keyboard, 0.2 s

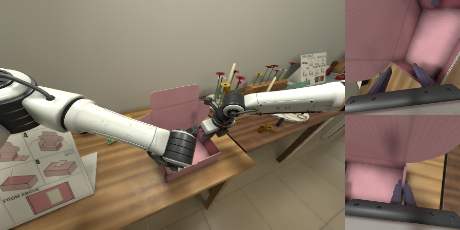R 156 442 369, -12 95 28, 92 0 40, 8. L -60 405 281, -29 80 53, 69 56 -46, 76. Camera 488, 0 62 79, 100 0 0

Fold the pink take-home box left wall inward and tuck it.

R> x3 L> d1 f3 s7 q10 l10 x5
